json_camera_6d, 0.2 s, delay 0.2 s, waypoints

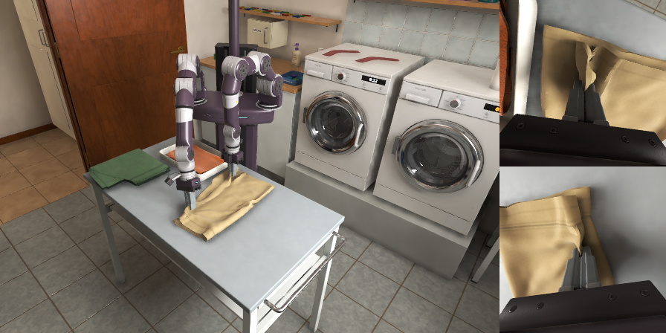R -243 165 1406, 9 97 23, -83 -6 56, 3. L -83 29 1618, -2 84 54, 84 31 -45, 6. Base. Camera 1727, 2 -84 -54
{"right": {"position": [-0.243, 0.165, 1.406], "rotation": [-0.555, 0.242, -0.796, -0.827, -0.058, 0.559], "gripper": 0.003}, "left": {"position": [-0.083, 0.029, 1.618], "rotation": [0.547, -0.444, 0.710, 0.837, 0.306, -0.454], "gripper": 0.006}, "base": [0.000, 0.000, 0.000]}

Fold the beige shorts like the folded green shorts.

{"right": {"position": [-0.249, 0.166, 1.408], "rotation": [-0.556, 0.241, -0.796, -0.827, -0.059, 0.560], "gripper": 0.020}, "left": {"position": [-0.091, 0.025, 1.630], "rotation": [0.547, -0.443, 0.710, 0.837, 0.306, -0.454], "gripper": 0.030}, "base": [0.000, 0.000, 0.000]}
